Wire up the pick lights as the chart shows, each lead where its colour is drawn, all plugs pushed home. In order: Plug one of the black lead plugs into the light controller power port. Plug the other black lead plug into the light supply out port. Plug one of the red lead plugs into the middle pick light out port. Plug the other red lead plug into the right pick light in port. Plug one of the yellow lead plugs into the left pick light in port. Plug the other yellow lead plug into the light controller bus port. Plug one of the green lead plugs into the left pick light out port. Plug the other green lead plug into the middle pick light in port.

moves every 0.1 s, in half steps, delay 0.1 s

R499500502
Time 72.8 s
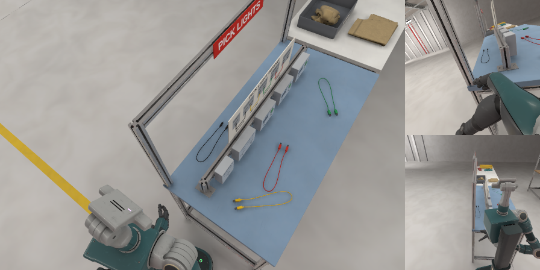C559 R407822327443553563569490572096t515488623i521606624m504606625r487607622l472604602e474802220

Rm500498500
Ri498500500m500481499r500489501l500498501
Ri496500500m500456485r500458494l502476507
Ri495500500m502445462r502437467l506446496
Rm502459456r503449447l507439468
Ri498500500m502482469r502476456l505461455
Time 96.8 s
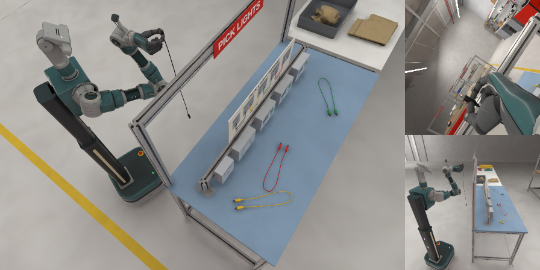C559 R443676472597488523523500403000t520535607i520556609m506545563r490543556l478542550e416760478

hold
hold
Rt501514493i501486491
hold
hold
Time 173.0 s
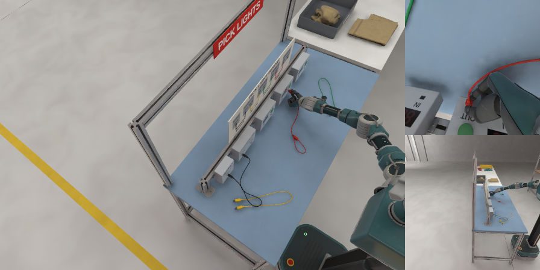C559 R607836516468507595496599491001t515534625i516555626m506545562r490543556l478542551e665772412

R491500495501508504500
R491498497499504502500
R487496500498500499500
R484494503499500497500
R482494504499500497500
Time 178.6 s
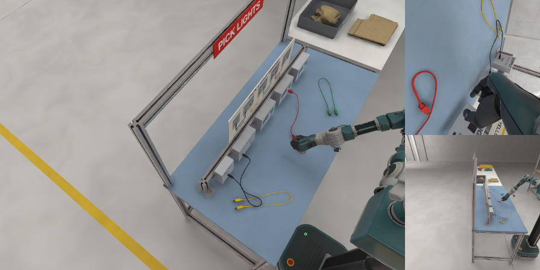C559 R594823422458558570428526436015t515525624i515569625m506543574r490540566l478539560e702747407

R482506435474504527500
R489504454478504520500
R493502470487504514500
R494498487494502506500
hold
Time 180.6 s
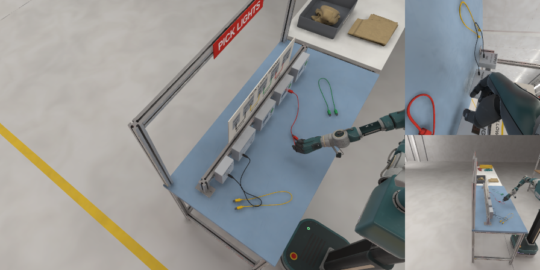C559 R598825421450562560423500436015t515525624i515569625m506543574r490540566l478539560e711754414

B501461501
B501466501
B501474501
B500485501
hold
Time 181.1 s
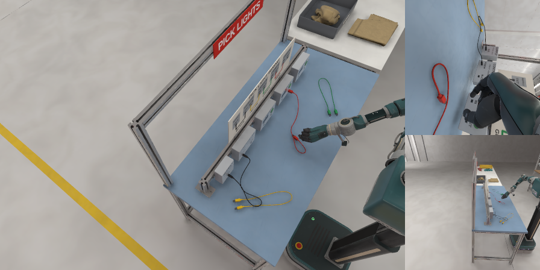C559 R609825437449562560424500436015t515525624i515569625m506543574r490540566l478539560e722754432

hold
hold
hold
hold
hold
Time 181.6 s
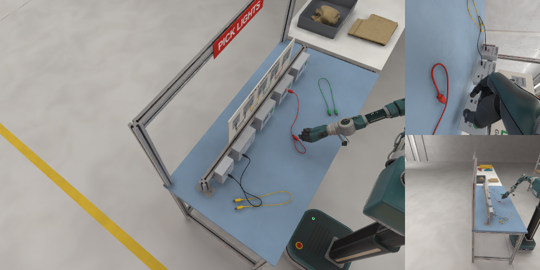C559 R608825436449562560424500436015t515525624i515569625m506543574r490540566l478539560e722754431

hold
hold
R498512495
R498526495t500503500i500496500
R500542494
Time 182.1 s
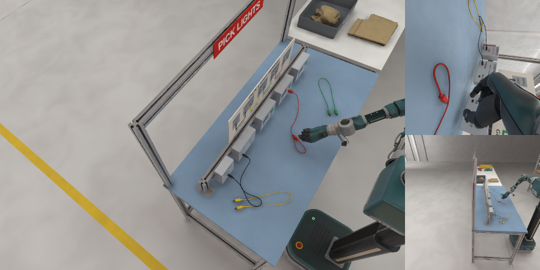C559 R608827436449562560424500436015t515526624i515568625m506543574r490540566l478539560e722757431

R500552494i500498500
R498558493t501512497i502489497m500500498r500500498l501500498
R498556493500498500500t500503499i500497499m500501500r500501500l501500500
R500546494t501510497i501490497m500500498r500501498l500500498
R499534496t499497501i499503501m500500501r500500501l500500501
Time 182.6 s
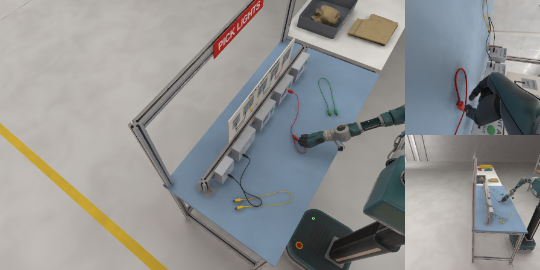C559 R608842435449562560424500435002t516534623i516560623m507544573r490541565l479539559e721769426

R499524497t500505499i500496499m500500499r500500499l500500499
R501516498t499493502i499507502m500500502r500500501l500500501
R501512498r500500501
R500508500
R496504501t500497501
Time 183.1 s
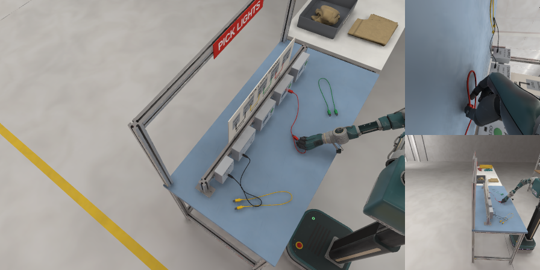C559 R608846435449562560424500435007t515531624i515563625m507543574r490540566l478539559e721773424

R494502506i500502501
R489502513t501498500
R485502518t501499500i500502501
R486502516
R490502511
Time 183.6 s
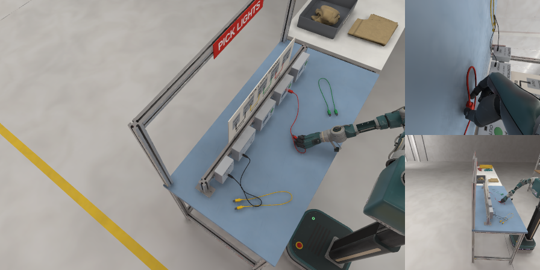C559 R605846438449562560424500435011t515528624i515565625m507543575r490540566l478539559e718773426

R494502506
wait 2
Ri500501500
Rt501503500i500497500
Rt501505500i501495500
Ri501494500
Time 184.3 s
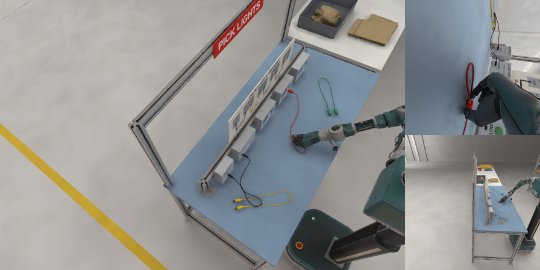C559 R605846439449562560424500435009t515530624i515564626m507543575r490540566l478539559e717773427

Rt500505500i501493500
Rt500504500i501492499
Rt500504500i501492499
R503504499t500502500i501491499
Rt501506498i502490497m500500499r500500499
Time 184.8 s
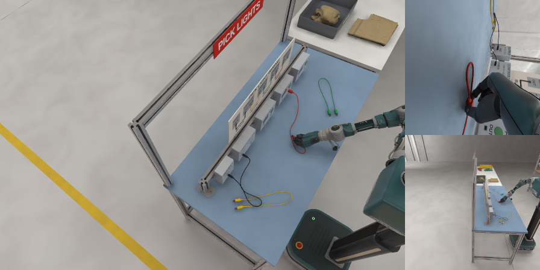C559 R604846439448562560424500435002t515534625i515559627m507543575r490540566l478539559e717773426

Rt501513495i503483493m500500497r500500497l501500498
Rt502520492i504478490
Rt502519493i504479491m500500497r500500497l501501497
R503496499m500500497r500500497
R503490497m500500497r500500497l501500498
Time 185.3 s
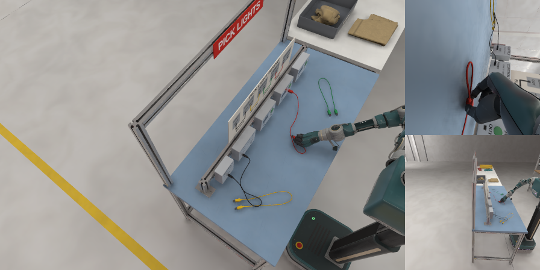C559 R604845439448561560424500435000t515536624i519558626m507543570r490540562l479540556e717773427

R503478497m500500497r500500497l500500498
R501466498t503515495i499482493m500500497r500500497l500500498
R499458496t504510497i498488495m500500497l500500498
R499458496t505508498i499490497m500500497r500501497l500501498
R499462497m500500497l500501498
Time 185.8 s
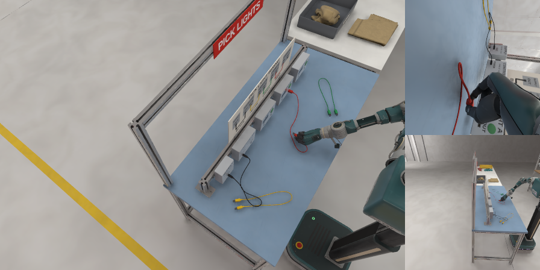C559 R605837439449562560424500435001t515535624i516557626m507544566r490540558l479540553e718765430

R499468497i501491497
R499480497t501510497m500501498r499501499l500501499
hold
hold
Rr500502499
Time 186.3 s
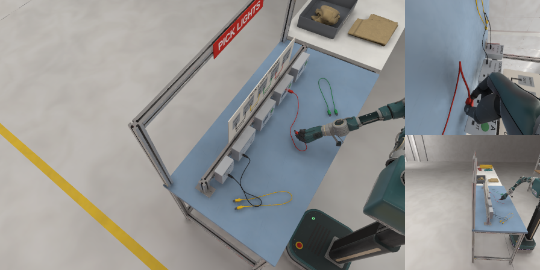C559 R605833439449562560424500435002t516534624i516558626m507545563r490542556l478542551e718762431

R499496496
R499482496504500495500
R499468497509500493500
R498454499515498486500
R501448503520496479500
R506450519523496476500i502489497
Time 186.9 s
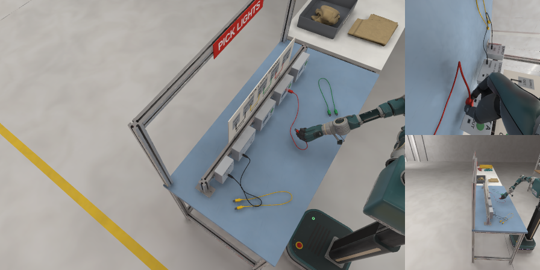C559 R604827439452561563425508435002t516534624i516558626m507545563r490543556l478542551e716756434

R512458534525496477500t500509497i501490497
R515464554524496479500
R520466570525496477500
R523468580523496476500
R524472583523496476500
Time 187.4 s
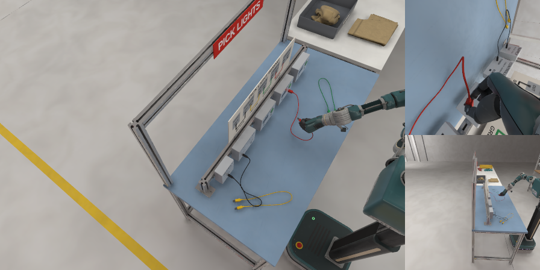C559 R608815454462554576433541438002t516534624i516558626m507545563r490543556l478542551e716745436

R524484584525496477500
R522494584525496477500
R522502584524496479500
R524506584524496479500i502490497
R524508584527496478500
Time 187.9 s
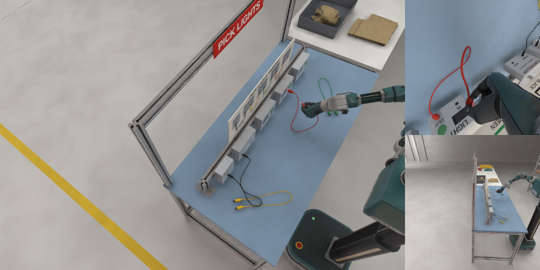C559 R615813478469543585447566447001t516534624i516558626m507545563r490543556l478542551e715746437

R524508584527496478500
R524508584525496477500t501511497i502488496
R524510584525496477500t500509497i501490496
R524514583524496479500t500511497i501488496
R526520583524498479500t501513496i502486495
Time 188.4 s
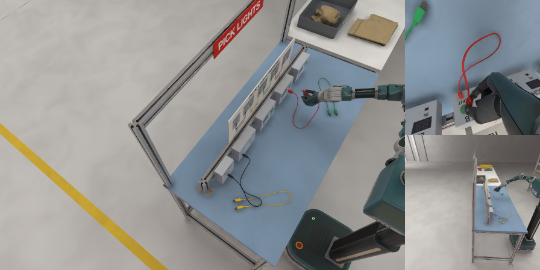C559 R620815500473530592463585462001t516535624i516558626m507545563r490543556l478542551e711750438

R524532584525498477500t502515495i503484494
R524542584525496477500t502517494i503482493
R524548584525496477500t502519493i503481492
R524550583525496477500i504480492e447542505
R523550576524496479500t502519493e442542503
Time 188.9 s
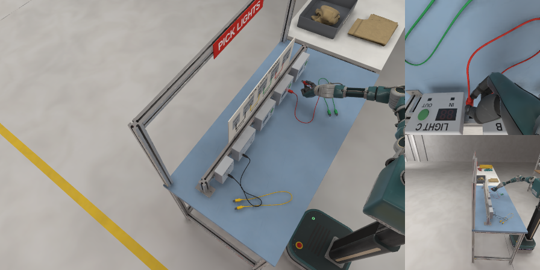C559 R628826526474512596485598484001t515535624i516557626m507545563r490543556l478542551e699761440

R520544564524496481500
R513534543519496483500t504518494i495480491
R509522522512498489500t508517494i494480490
R504510508506500496500t511516494i493480490
R503502499503500499500t514512496i494483492
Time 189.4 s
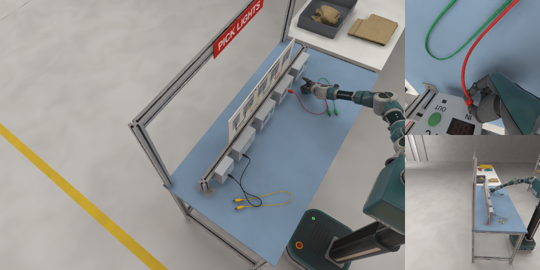C559 R631835540472500596500600500000t508540622i522555626m507545563r490543556l478542551e689769440

Rt514511497i500488495
Rt507508498i501495498m500501499l500500499
Rt500510497
Rt497509497
Rt497509497i501491497
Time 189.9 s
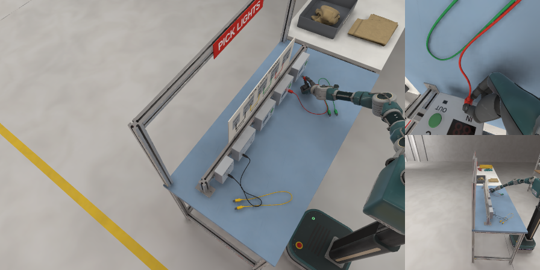C559 R631835540472500596500600500001t520535624i516558626m507546562r490543556l478542550e689769440

hold
R500496494
hold
R501498496
hold
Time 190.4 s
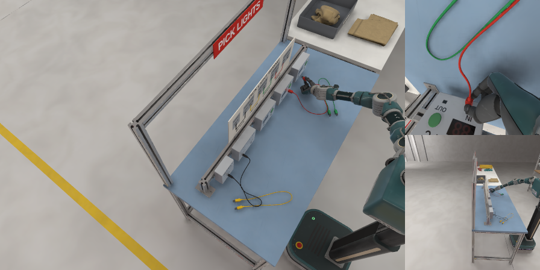C559 R631835540472500596500600500002t517535624i516558626m507546562r490543556l478542550e689769440

R499498497499498497500
R498498499499496491500
R496496501498492487500
R494498500496492486500
R494498500496492486500
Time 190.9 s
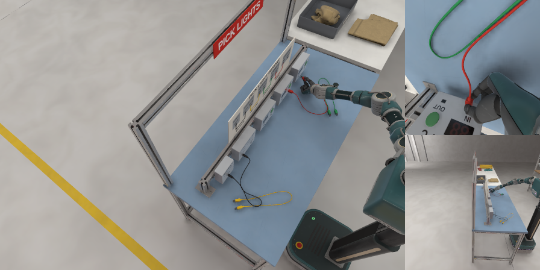C559 R630835540468504595508600499002t517535624i516558626m507546562r490543556l478542550e687767441

R494498500496492486500t499508498
R496496501498494489500
hold
R499498496
hold
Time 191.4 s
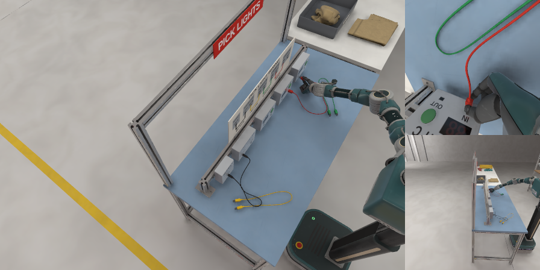C559 R629835541464508593516599497002t516534624i516558626m507546562r490543556l478542550e685766442

hold
hold
R499498496502500507500
R499498496502500513500
R501498498500500513500
R499498497501500509500
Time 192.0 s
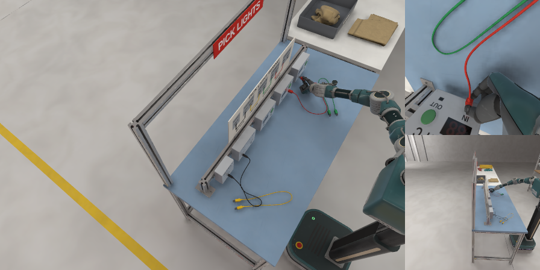C559 R629835541464506593510599498002t516534624i516558626m507546562r490543556l478542550e686767441

R497500497
R494500498
R494496500
R494496500
R493496502499500497500
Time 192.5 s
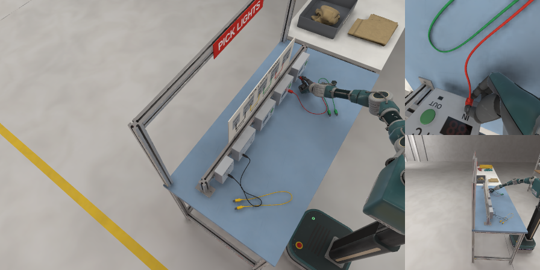C559 R627835542464504593507600498002t516534624i516558626m507546562r490543556l478542550e685768441

R493496502t500510497
R491496501t500511497i502489497
R489496501498498499500t500512496i502487496m500500501
Rt500514495i503485495
Rt500516494i503483493
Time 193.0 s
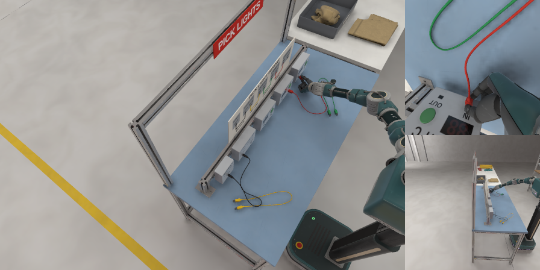C559 R627835543464506593509600497001t516535624i516558626m507546562r490543556l478542550e682767441

Rt500517494i503481493
Rt500519493i503479491
hold
hold
R493496495500504500500t501522491i504476490l501500501
R493496495498506499500t502530486i506470484
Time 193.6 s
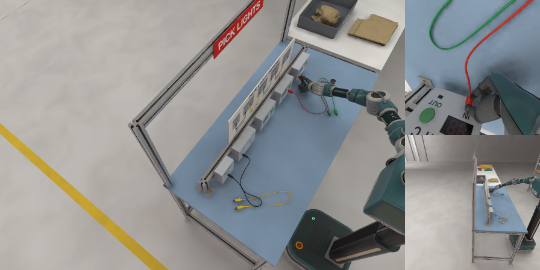C559 R626835543464507593509600497001t516535624i516557626m507546563r490543556l478542550e682767441

R491494497496504499500t502531485i506468483
R487494500
R486494504499500497500t502530486
R484494503499498497500
R482492504497498497500
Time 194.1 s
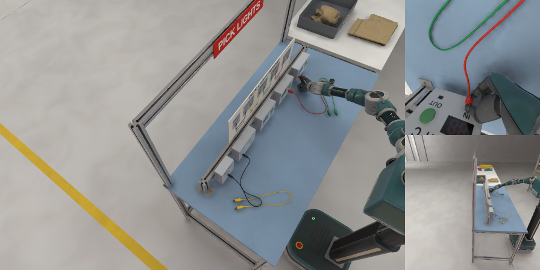C559 R626835544467509594511599494000t516536624i516557626m507546563r490543556l478542551e679767442

R479492505
R477492507499498497500
R474492508
R475492506500498500500
hold
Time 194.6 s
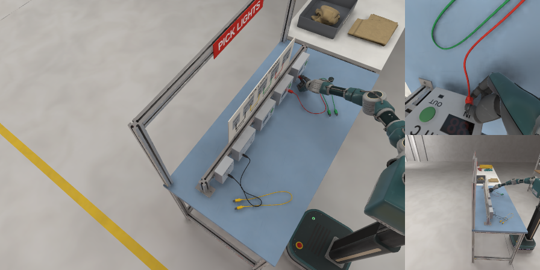C559 R625835544468513594515599492000t517537623i516558626m507546563r490543556l478542551e676767442

hold
R487494500502498505500
R492496497
R498498495502498505500
R498498493504498506500t501522491i504474489
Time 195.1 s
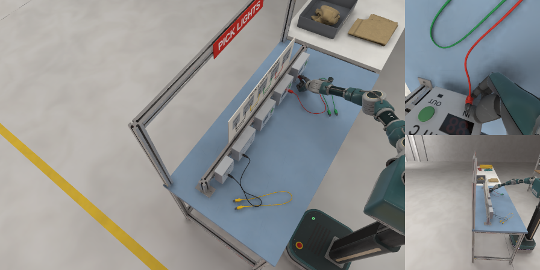C559 R625835544467512594513599492000t517537623i516558626m507546563r490543556l478542551e678767442

R496496492t500508497i501491497
R496496492t500500499i499501500
Rt500499500i499501500
Rt500499500i500502500
Rt499498500
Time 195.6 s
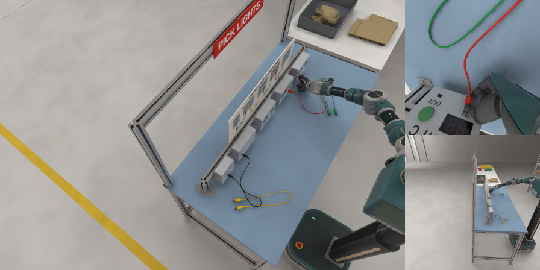C559 R624835544466509594511599494003t518535623i516560626m507546563r490543556l478542551e679767442

Rt499495500i499506499m500499502r500499501l500499501
Rt498490500i499509498m500500502r500500503l500500503
Rt498493501i499507499m500499504r500499504l500499503
Ri500503500m499499507r500496505l501498506
R503498492t499499500m499499508r500498506
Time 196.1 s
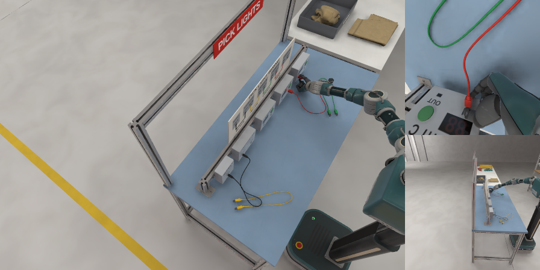C559 R624835544466509594511599494015t516526624i515569625m507545566r490543559l478541554e679767442

R507498479t500499500i500499500r500500504l500500503
R513498462m500500503r500501503l500500502
R520494450m500500502r500500502
R525488445
R532468445
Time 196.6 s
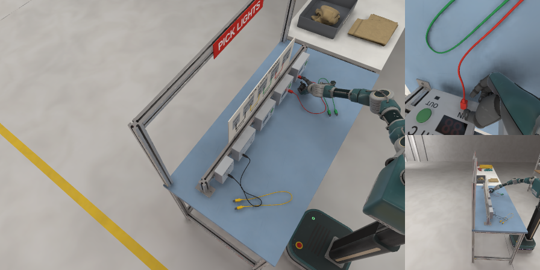C559 R628834536466509594511599494016t515525624i515569625m506544574r490541565l478539559e691764441

R535448449
R525432453
R508430452498500499500
R483442445491498501500
R463460434486496504500
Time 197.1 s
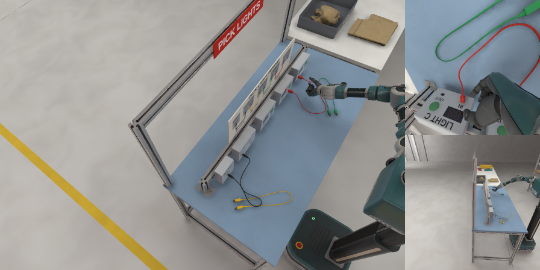C559 R633820523466511593511599492016t515525624i515569625m506544574r490541566l478539559e706753440

R448480423481494506500
R443494413478492507500
R440500410477492507500
R440500410477492505500
R438502409477492505500
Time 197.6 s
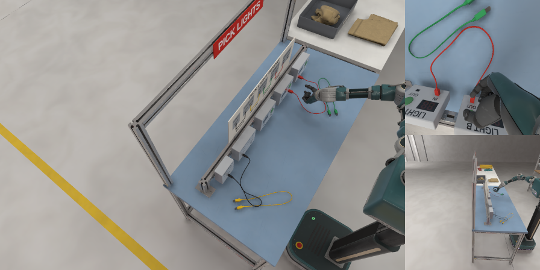C559 R621817504461524589507597476016t515525624i515569625m506544574r490541566l478539559e706751440

R439502407477492507500
R441502408477494507500e474506508
R442502410478494507500
R440502410479492505500
R441502408477492505500
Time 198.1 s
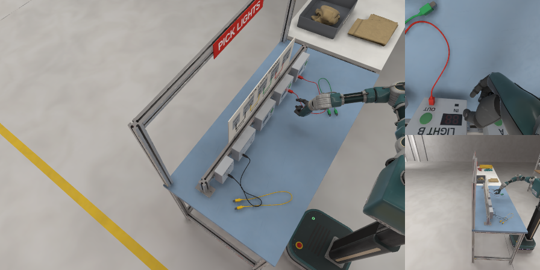C559 R603818477453541578504589455016t515525624i515569625m506544574r490541566l478539559e698755442

R442500410477492507500
R442502410477492507500
R442502410477494507500
R440502410477494505500
R442502410477492505500
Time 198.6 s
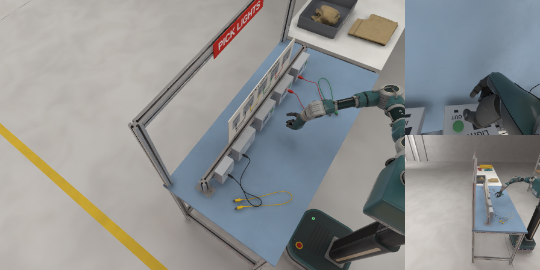C559 R587820453445554564503578437016t515525624i515569625m506544574r490541566l478539559e687761443

R442502410478492507500
R442502410478492507500
R441504408477492507500e447524494
R440504410477492507500e445520494
R442502410477492505500
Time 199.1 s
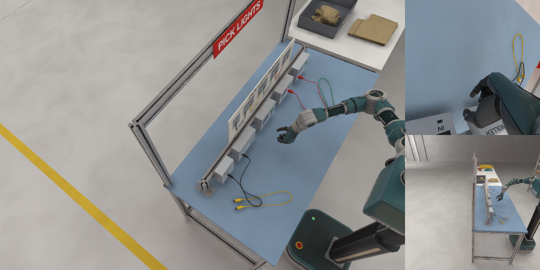C559 R571821428438563548504563422016t515525624i515569625m506544574r490541566l478539559e673768442

R442502410477492505500
R442504410478494507500
R443504408478494507500
R442504410477492507500
R442504410477492507500
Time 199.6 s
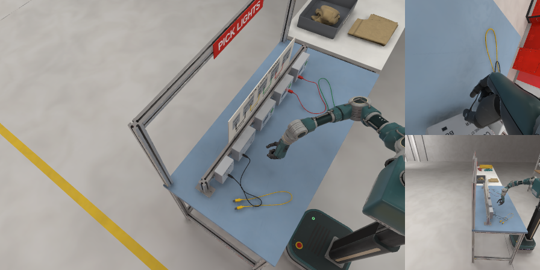C559 R556822406433567532506548412016t515525624i515569625m506544574r490541566l478539559e660774438

R442504410477492507500
R443504408478492507500
R442504410478492507500
R444504411477492505500
R442504410477494507500
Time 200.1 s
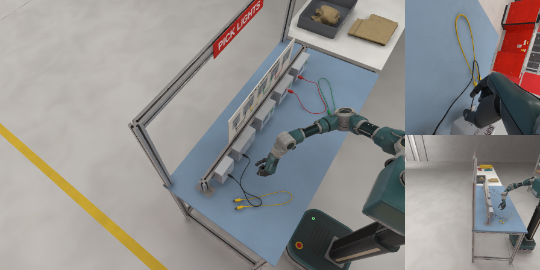C559 R540823382428568513510529405016t515525624i515569625m506544574r490541566l478539559e645782428

R442506410478494507500
R444506411478492507500
R450504419478492507500
R458504431479494505500
R470502452483496505500
